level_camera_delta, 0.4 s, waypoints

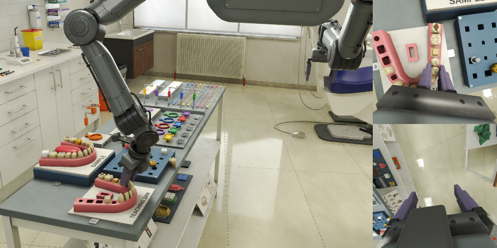R 577 385 1543, 0 100 0, 97 0 -24, 94. L -180 635 1091, -33 92 23, 57 0 82, 19. Base. Camera 690, 1 37 93, 100 -3 0

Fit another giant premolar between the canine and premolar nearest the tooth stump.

R500500500 L500500500500500500515 B500500500
